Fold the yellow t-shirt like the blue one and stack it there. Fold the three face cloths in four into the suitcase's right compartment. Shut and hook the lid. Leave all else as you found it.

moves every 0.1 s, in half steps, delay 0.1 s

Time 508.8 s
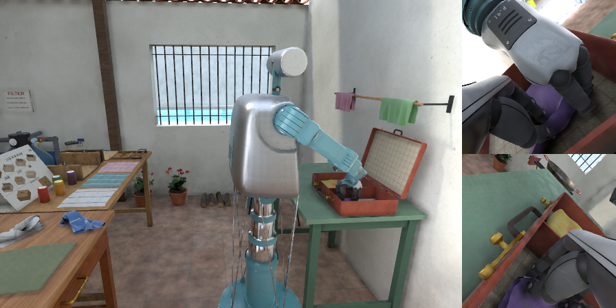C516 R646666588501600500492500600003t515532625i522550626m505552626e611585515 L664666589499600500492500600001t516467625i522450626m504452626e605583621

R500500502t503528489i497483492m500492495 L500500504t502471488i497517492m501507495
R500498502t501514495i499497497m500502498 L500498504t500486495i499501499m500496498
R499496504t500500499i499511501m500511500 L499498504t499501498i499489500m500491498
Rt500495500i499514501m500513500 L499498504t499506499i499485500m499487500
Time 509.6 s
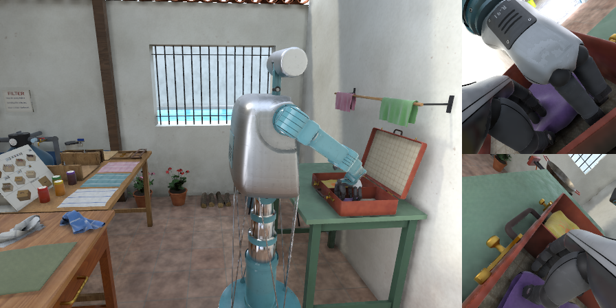C516 R645665589501600500492500600026t515527624i521568625m504567625e611584515 L664665591499600501492499600026t515473624i520431625m504433625e605583623

R500498502 Li501503500
hold
Li500503500
Lt500499500i500499500
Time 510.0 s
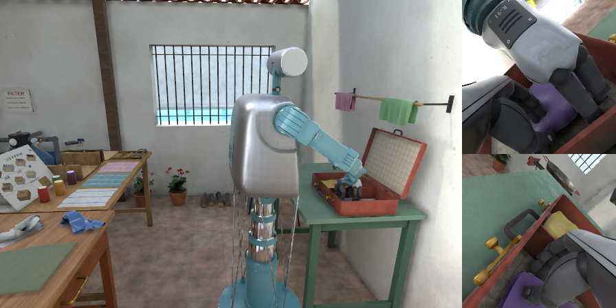C516 R645664589501600500492500600024t515527624i521567625m504566626e612584515 L664664591499600501492499600025t515473624i521433625m504433625e604583624

R500498500 Lt500493499i500502500m500502500
R500492500 L500492500t501487497i500506499m500504499
R500484500 L500484500t501487496i500508498m500505498
R500474500 L500474500t501493498i500505499m500504499e499486538
R500466500 L498464500t500500501i500501500m500502500e497482545
